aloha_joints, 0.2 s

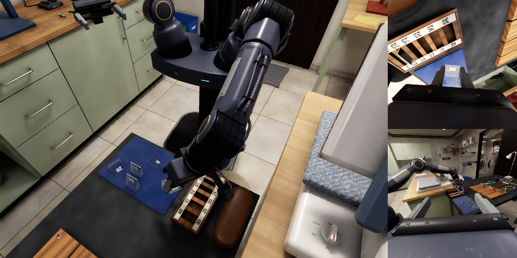R joints 35 -1 -2 126 70 81 43, 373 -207 290, 51 86 -7, 86 -51 1, 110. L joints 5 63 1 42 5 68 48, 695 176 71, 14 -42 -90, 80 -48 36, 36. Torso joints 522. Camera 924 328 584, -61 -26 -75, -39 92 -1
[0.079, 1.091, 0.015, 0.727, 0.093, 1.185, 0.845, 0.32, 0.616, -0.012, -0.042, 2.206, 1.222, 1.422, 0.756, 1.00, 0.522]

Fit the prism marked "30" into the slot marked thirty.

[0.067, 1.050, 0.007, 0.798, 0.045, 1.092, 0.740, 0.23, 0.616, -0.012, -0.042, 2.207, 1.222, 1.422, 0.757, 1.00, 0.522]
